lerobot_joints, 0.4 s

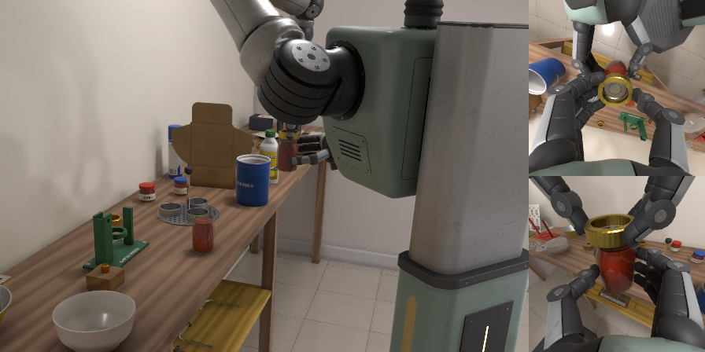R joints 28 58 -52 127 -19 4 144, 454 -7 224, 30 93 -20, 95 -31 0, 47, tips 0 -33 144, 23 32 147, 0 32 147, -23 32 147. L joints 127 11 -110 108 -68 30 157, 453 2 294, 2 1 -100, -87 49 -1, 46, tips 0 30 144, 23 -25 146, 0 -33 146, -23 -24 146. Torso joints 689. Base. Camera -691 735 590, 83 -48 -29, -49 -87 4
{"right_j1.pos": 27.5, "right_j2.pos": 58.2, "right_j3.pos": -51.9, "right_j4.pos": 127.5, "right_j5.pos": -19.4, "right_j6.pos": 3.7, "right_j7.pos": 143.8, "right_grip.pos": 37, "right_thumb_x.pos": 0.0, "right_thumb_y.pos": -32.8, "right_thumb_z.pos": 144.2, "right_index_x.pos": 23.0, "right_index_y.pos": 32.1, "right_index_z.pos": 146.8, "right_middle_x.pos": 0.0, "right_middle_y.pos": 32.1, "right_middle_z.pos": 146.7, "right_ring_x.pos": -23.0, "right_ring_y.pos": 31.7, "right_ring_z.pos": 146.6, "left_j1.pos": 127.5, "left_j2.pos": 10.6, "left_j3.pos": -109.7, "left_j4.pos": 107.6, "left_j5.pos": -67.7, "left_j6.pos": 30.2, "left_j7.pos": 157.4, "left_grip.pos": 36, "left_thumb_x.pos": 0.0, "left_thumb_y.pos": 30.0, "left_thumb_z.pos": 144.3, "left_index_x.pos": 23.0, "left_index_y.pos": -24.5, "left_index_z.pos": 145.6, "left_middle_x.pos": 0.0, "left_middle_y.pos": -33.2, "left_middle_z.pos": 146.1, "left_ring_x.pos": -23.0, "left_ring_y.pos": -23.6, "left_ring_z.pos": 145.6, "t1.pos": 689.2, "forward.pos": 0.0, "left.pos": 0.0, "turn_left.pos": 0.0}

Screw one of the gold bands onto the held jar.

{"right_j1.pos": 27.5, "right_j2.pos": 58.2, "right_j3.pos": -51.9, "right_j4.pos": 127.5, "right_j5.pos": -19.3, "right_j6.pos": 3.7, "right_j7.pos": 143.8, "right_grip.pos": 26, "right_thumb_x.pos": 0.0, "right_thumb_y.pos": -1.0, "right_thumb_z.pos": 132.8, "right_index_x.pos": 23.0, "right_index_y.pos": 13.6, "right_index_z.pos": 142.4, "right_middle_x.pos": 0.0, "right_middle_y.pos": 12.6, "right_middle_z.pos": 141.6, "right_ring_x.pos": -23.0, "right_ring_y.pos": 13.6, "right_ring_z.pos": 142.3, "left_j1.pos": 126.7, "left_j2.pos": 10.6, "left_j3.pos": -110.0, "left_j4.pos": 107.7, "left_j5.pos": -67.4, "left_j6.pos": 29.3, "left_j7.pos": 157.6, "left_grip.pos": 24, "left_thumb_x.pos": 0.0, "left_thumb_y.pos": 0.5, "left_thumb_z.pos": 133.0, "left_index_x.pos": 23.0, "left_index_y.pos": -12.5, "left_index_z.pos": 142.5, "left_middle_x.pos": 0.0, "left_middle_y.pos": -7.4, "left_middle_z.pos": 138.4, "left_ring_x.pos": -23.0, "left_ring_y.pos": -12.7, "left_ring_z.pos": 142.7, "t1.pos": 689.4, "forward.pos": -0.1, "left.pos": 0.0, "turn_left.pos": 0.0}
